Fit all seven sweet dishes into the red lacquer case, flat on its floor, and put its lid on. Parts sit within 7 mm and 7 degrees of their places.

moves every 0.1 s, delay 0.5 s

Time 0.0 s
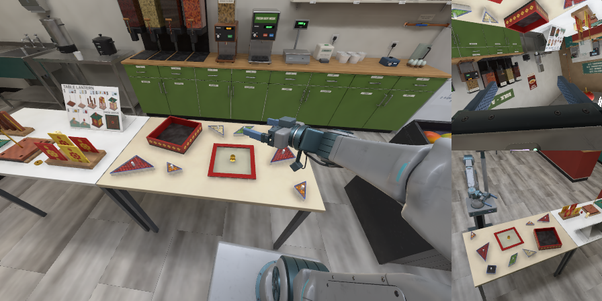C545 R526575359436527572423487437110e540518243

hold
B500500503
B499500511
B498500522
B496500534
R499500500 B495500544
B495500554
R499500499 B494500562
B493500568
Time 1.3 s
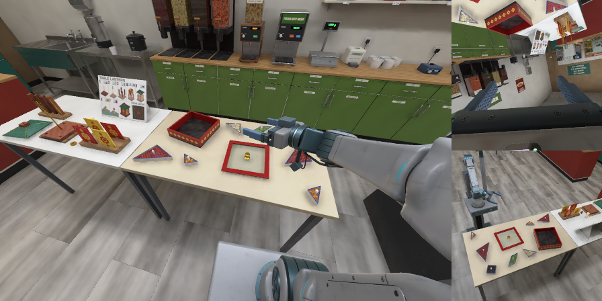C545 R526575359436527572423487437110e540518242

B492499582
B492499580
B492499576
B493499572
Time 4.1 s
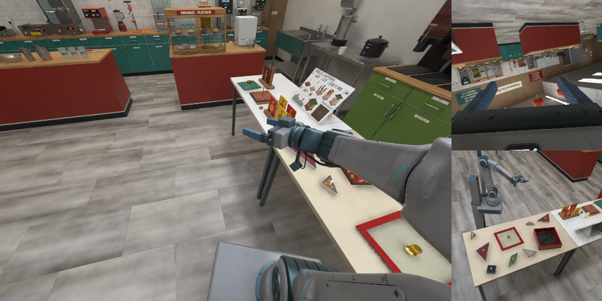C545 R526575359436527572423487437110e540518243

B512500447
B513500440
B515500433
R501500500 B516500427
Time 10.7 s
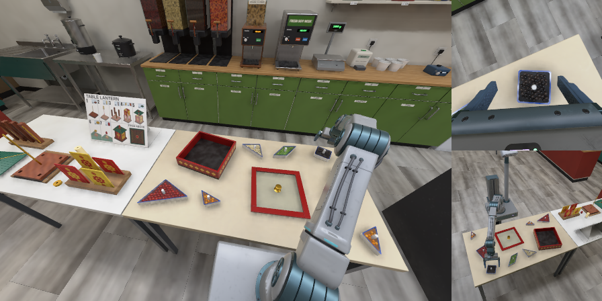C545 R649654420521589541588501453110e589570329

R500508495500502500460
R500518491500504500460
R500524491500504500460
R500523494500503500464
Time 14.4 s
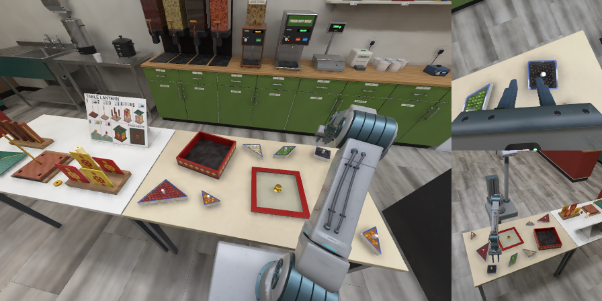C545 R638647417521589541589500454034e582558326

R503523500
R500516499
R499511499
R500505500
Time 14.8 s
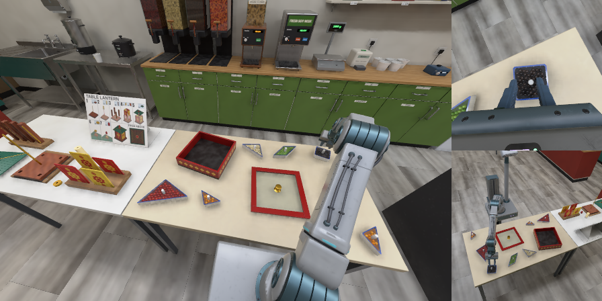C545 R648659417524589539585500448034e587568330

hold
hold
R500500500500501500466
hold
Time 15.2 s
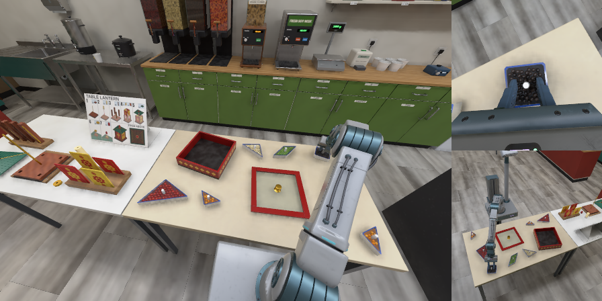C545 R648666417524589539585500447034e589572331

R499500500500500500500
hold
R500498500
R500491500
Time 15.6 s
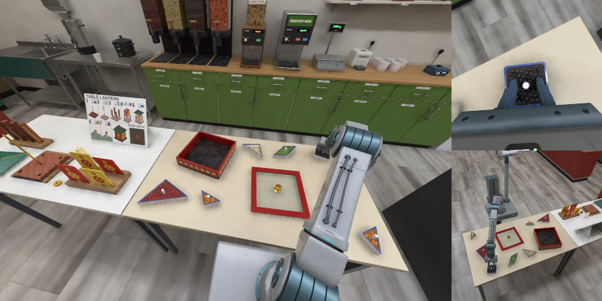C545 R649667417525589539584500446023e589572331

R500481500
R497467499
R491458499500499500500
R477458499500497500500
R463466499500495500500
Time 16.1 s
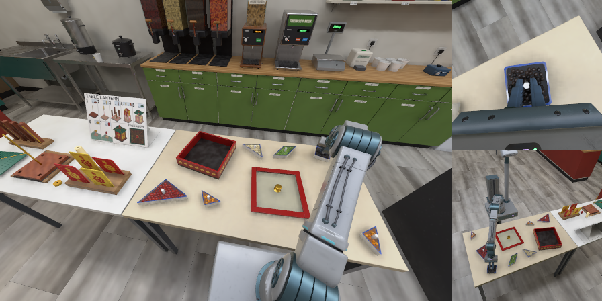C545 R648667417525589539585500447013e588572331

R451477498500493500500
R447486498500492500500
R445494498500491500500
R445498498500490500500
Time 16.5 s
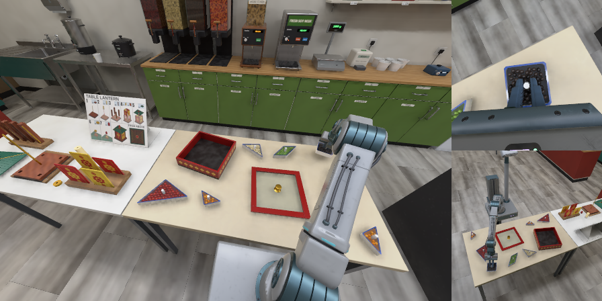C545 R646652417524589539585500447013e584562328

R444500497500490500500
R444500497500491500500
R444500497500491500500
R444500498500490500500
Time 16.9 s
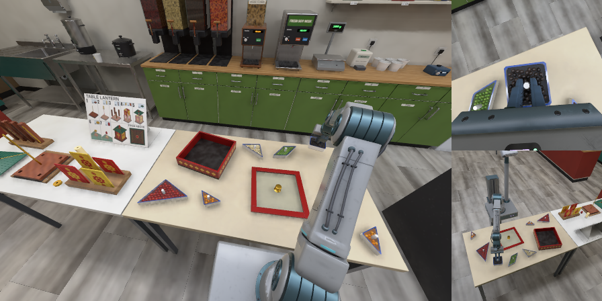C545 R626644416520589542590500456013e574550323

R444501497500490500500
R445500497500491500500
R445500497499491500500
R444500497499490500500
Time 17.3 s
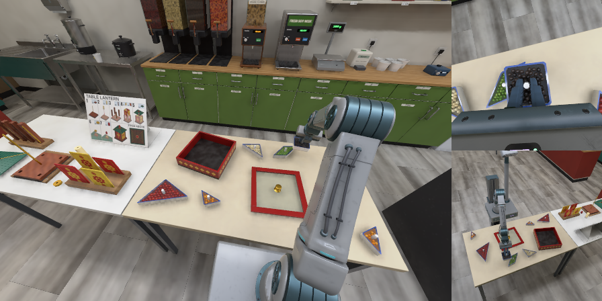C545 R602644415514589544595500469013e565543320

R444501497500490500500
R445501498500491501500
R444500497500491501500
R444501497500490500500
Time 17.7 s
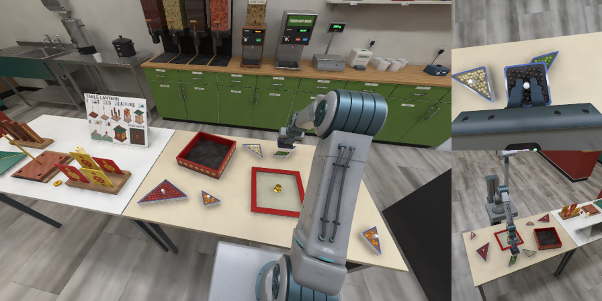C545 R578644415508588546599500483013e556539319

R444500497500490500500
R445500497500491500500
R445500497500491500500
R445501496500490500500
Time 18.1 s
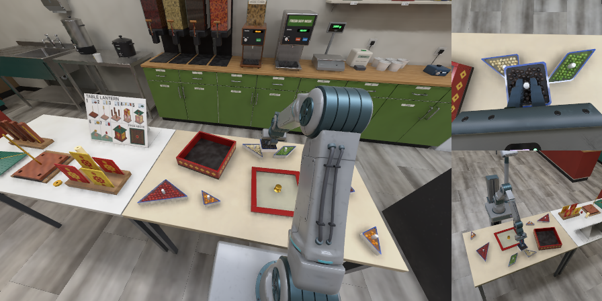C545 R555645414501589546600500497013e548538318

R444501497500490500500
R445500497500491500500
R444500496500491501500
R445500496501491501500
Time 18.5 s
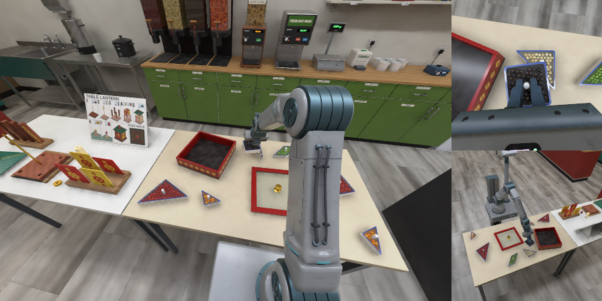C545 R531645413495589546599500511013e538538318

R449500497501493500500
R453500497500496500500
R464500498500498500500
R477500499
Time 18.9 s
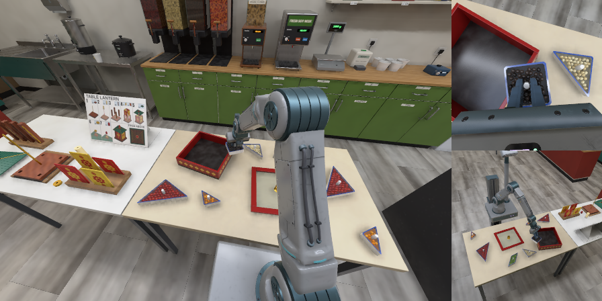C545 R508646412489589544597500524013e529539319

R491500499
hold
hold
hold
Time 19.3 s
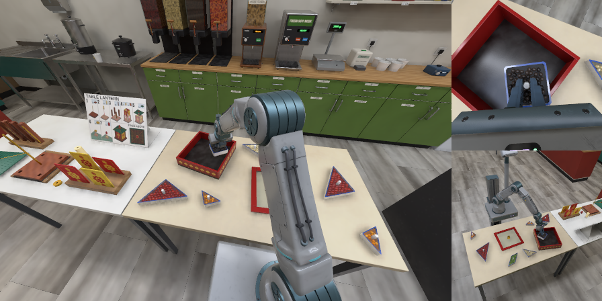C545 R486646411485589544594500533013e519542319

R504500501
R509501502
R513502502499501500500
R513503502
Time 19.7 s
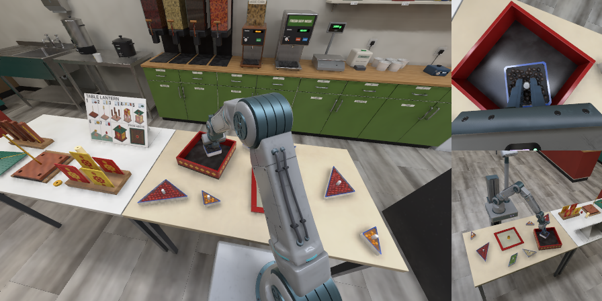C545 R482647411485589544594500533013e517542319

R509503501
R505503501
R502505500
R501508500
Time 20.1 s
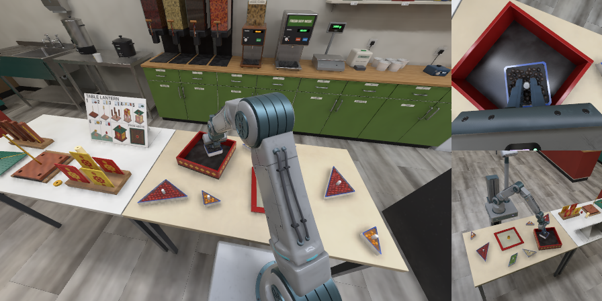C545 R485647411485589544594500533013e519542320

R501510500
R500510499
R500510499
R500510499
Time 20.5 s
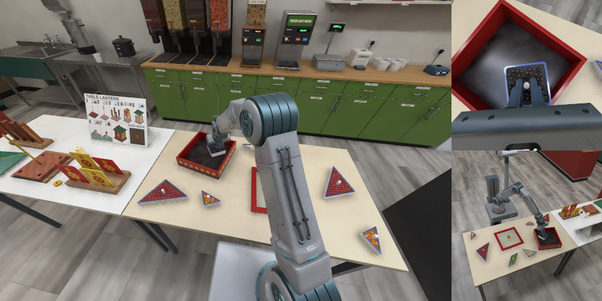C545 R488649412485589543595500532013e521543321

R501511500
R501511500
R501511500
R500510500
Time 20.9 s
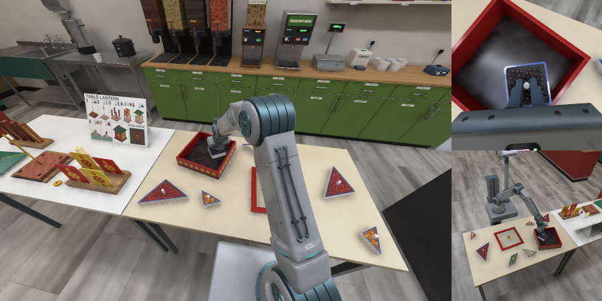C545 R488654412485589543595500532013e520545323

R500509499
R501509499
R501508500
R500506500
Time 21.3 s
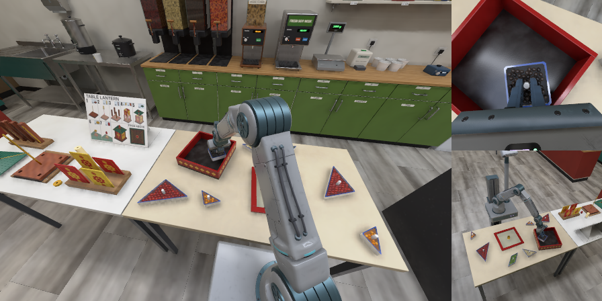C545 R488658412485589543595500532013e519547325

R500502500
hold
hold
hold
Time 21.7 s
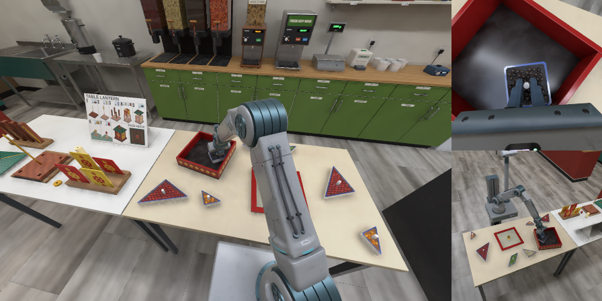C545 R488662412485589543595500532013e519549327

R500500500500500500510
R500500500500500500508
hold
hold
hold
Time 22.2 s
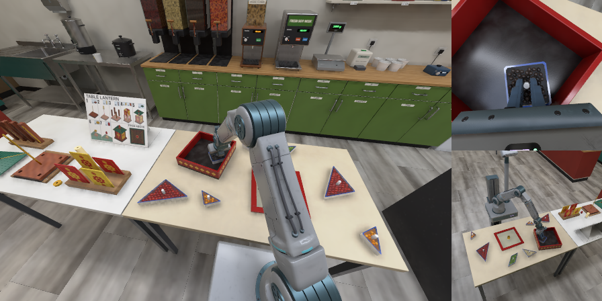C545 R488664412485589543595500532013e518550327

hold
R500495500
R500486500
R503475498
R507466495
R517469487500501500514
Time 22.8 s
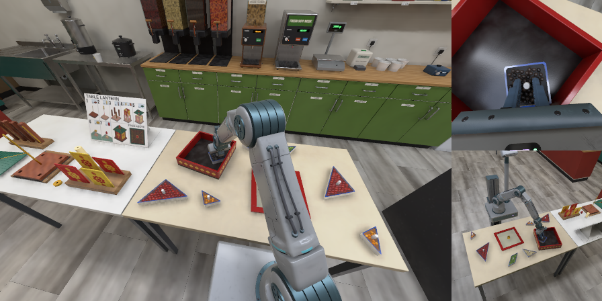C545 R488664412485589543595500532021e518550327

R531479478500503500500
R541490472499505500500
R545497470499506500500
R545501469499506499500
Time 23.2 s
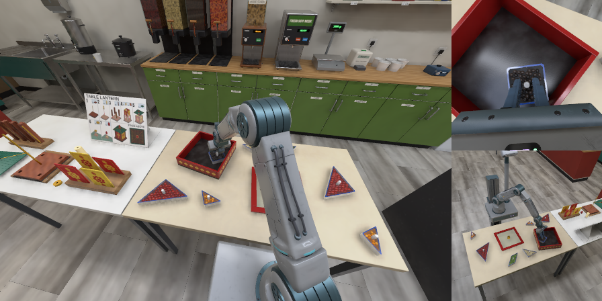C545 R490654411485589543595500532021e521545323

R545503469499507499500
R546503469499508500500
R546502469499508500500
R546502469499507500500
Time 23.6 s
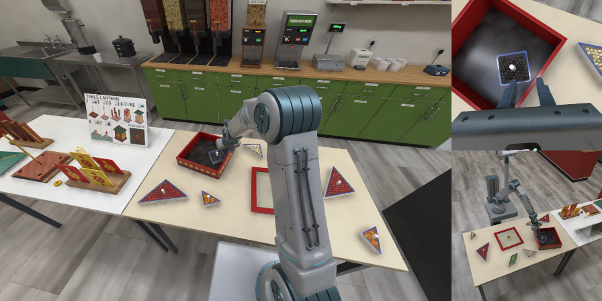C545 R505648400488589544596500526035e529535313

R545502469499507499500
R545503469499508499500
R545502469499508500500
R546502469499507500500
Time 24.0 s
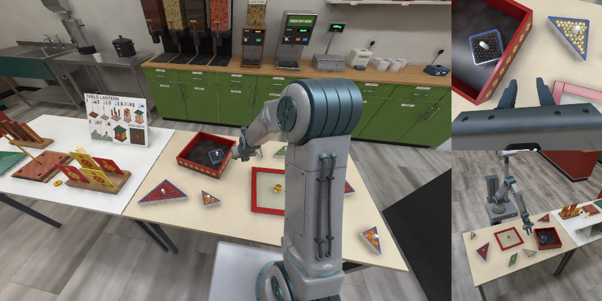C545 R524649387493590544599500516035e537529305

R546502469499507500500
R545502469499508500500
R545503469499508500500
R546502469499508500500
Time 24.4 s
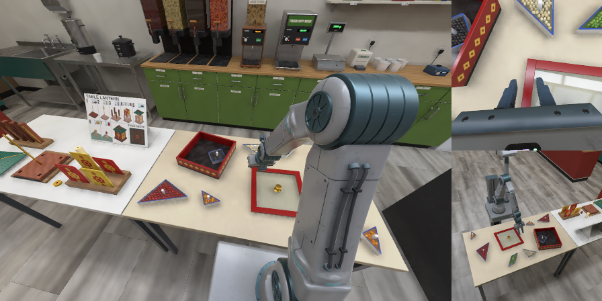C545 R543650373498590543600500505035e546525298

R546502468499507500500
R546502468499507500500
R546502468499508500500
R546502469499508500500
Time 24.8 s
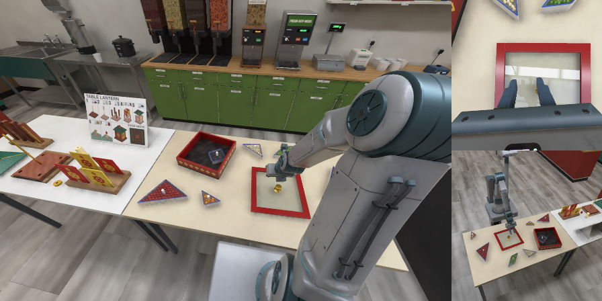C545 R562651360502591542600500494035e556523289

R546503468499508500500
R547502468499508500500
R546502468499508500500
R546502468499508499500
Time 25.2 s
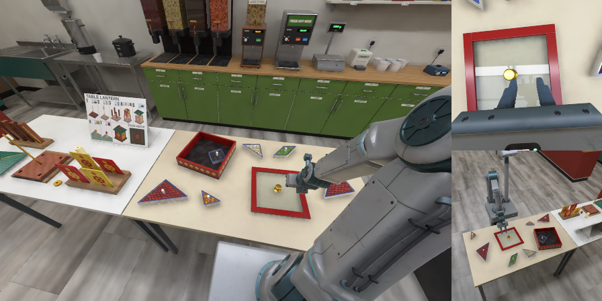C545 R580652346506591541599501483035e566522280

R546502468499508500500
R545502468499508500500
R546502468499508500500
R545502468499507500500
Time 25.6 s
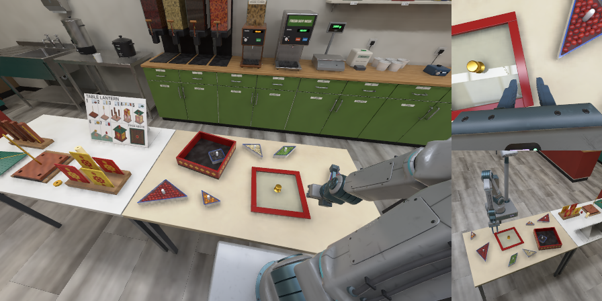C545 R599653333510592539596501473035e576524269

R545502468499507500500
R544502469499506500500
R541501471499504500500
R534501476500503500500
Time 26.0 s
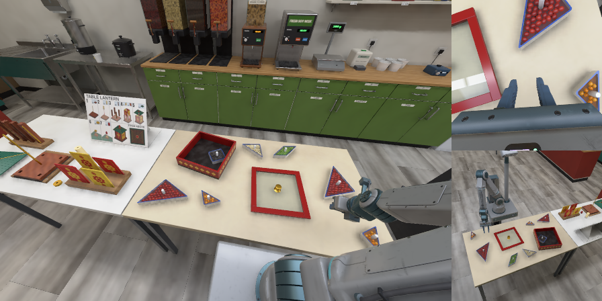C545 R618654319515592536592500462035e584526257

R524501482
R514501490
R506500497
hold
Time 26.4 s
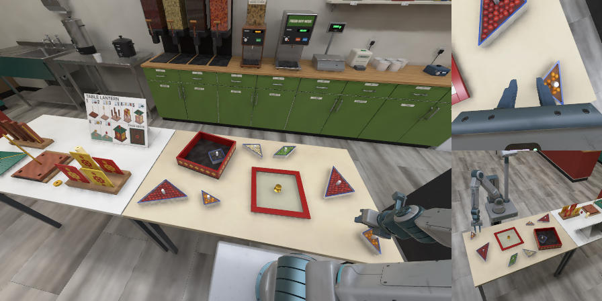C545 R637655306517593534589500454035e590531246

hold
hold
hold
R502509499500498499500
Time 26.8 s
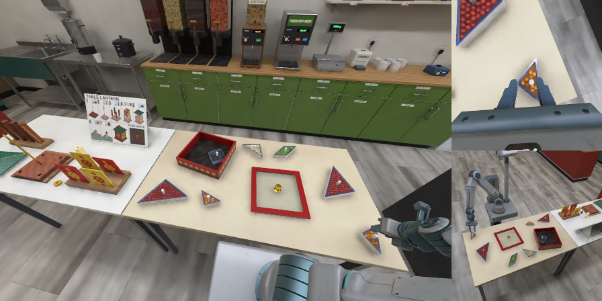C545 R644655301517592534588501453035e593534241

R505518498500496499500
R505522498500496500500
R503521499500497500500
R501517500
R500512500
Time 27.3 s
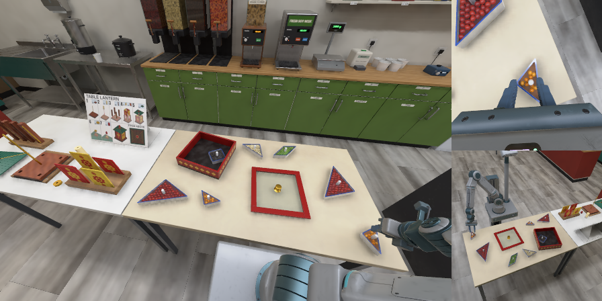C545 R644656301518592534589500453035e594534242

R501506500
R500502500
hold
R499500500500500500466
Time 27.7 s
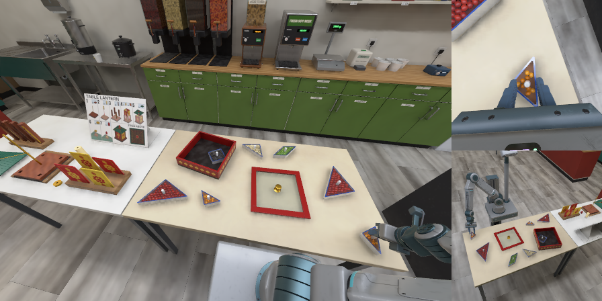C545 R645665300516592535591500458035e601539242

hold
R500500500
hold
R500498500
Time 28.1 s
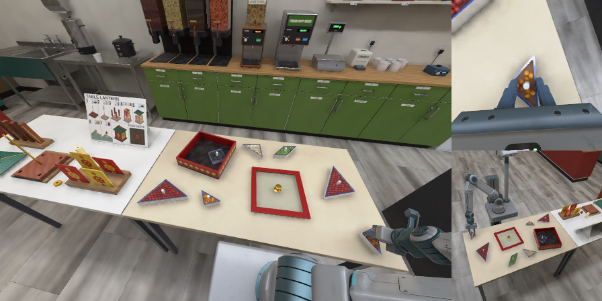C545 R645667300516592535591500458035e602540243

R500491500
R499482500
R497469501
R492460504
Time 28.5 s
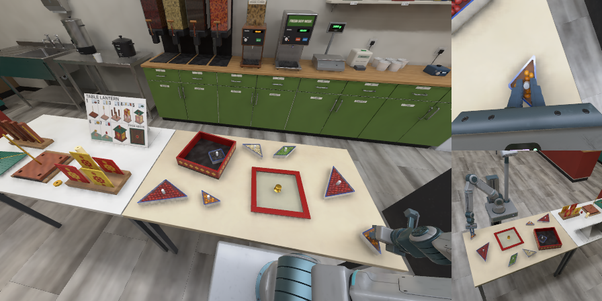C545 R645667300516592535591500458012e602540243

R479460512
R466468521
R458479526
R454488528
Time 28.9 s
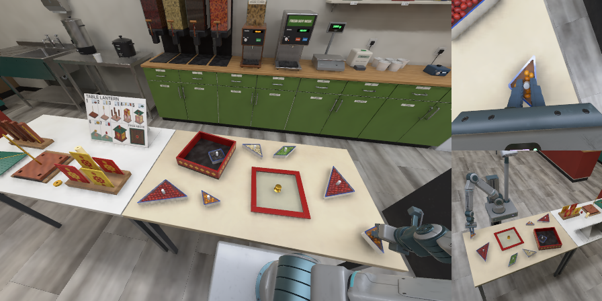C545 R645660300516592535591500458012e597537241

R452495528500499501500
R452499529
R453501529
R452501529
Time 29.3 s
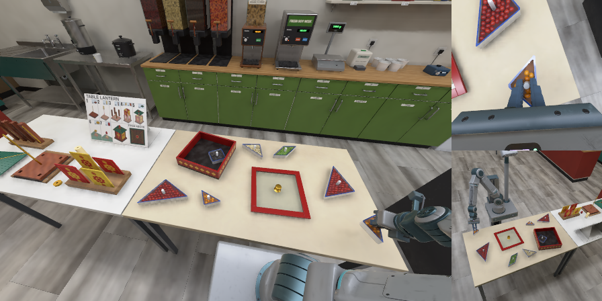C545 R633646308517592535591499458012e582527244

R452501528
R453501528
R458501526
R463500523e484498517
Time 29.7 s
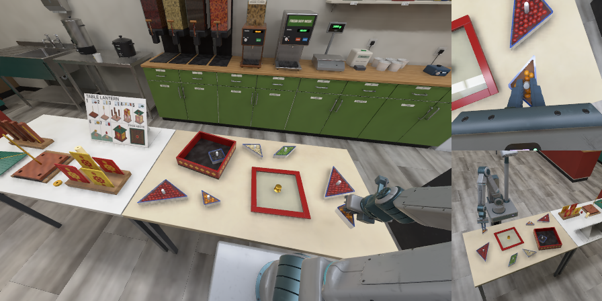C545 R613645320516592535591500459012e571521256

R465501521500499501500e488499514
R465501520e487500513
R464501521e487501513
R464500522e489501514
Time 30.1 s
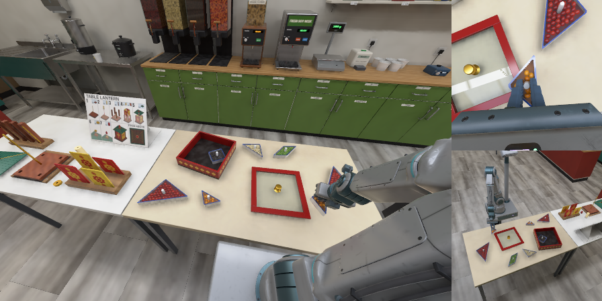C545 R594645332516592535591500458012e560519267

R463501522e491501515
R461502523500499500500
R457501525
R453501527
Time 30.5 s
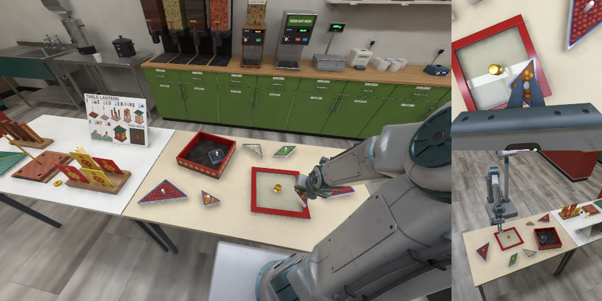C545 R579645340516593535591500459012e554518273

R451501528
R451501528
R452500528
R452500528500499501500
